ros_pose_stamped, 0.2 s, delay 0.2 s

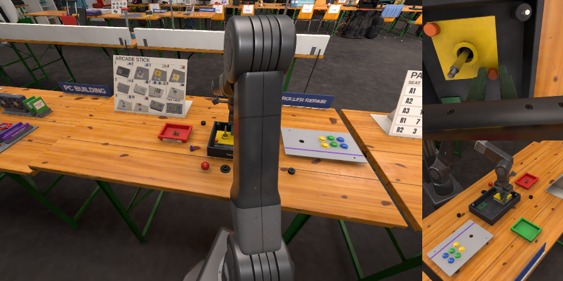R 524 231 54, 1 0 -100, 96 28 0, 18. Base. Camera -94 38 569, 67 33 -67, 45 -90 0
pose: {position: {x: 0.5237, y: 0.2313, z: 0.0541}, orientation: {x: 0.599, y: 0.800, z: 0.001, w: 0.002}}
gripper: {position: 0.0176}
base: {forward: 0.0000, left: 0.0000, turn_left: 0.000}

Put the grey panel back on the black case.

pose: {position: {x: 0.5240, y: 0.2317, z: 0.0589}, orientation: {x: 0.599, y: 0.801, z: 0.001, w: 0.002}}
gripper: {position: 0.0263}
base: {forward: -0.0001, left: 0.0000, turn_left: 0.000}
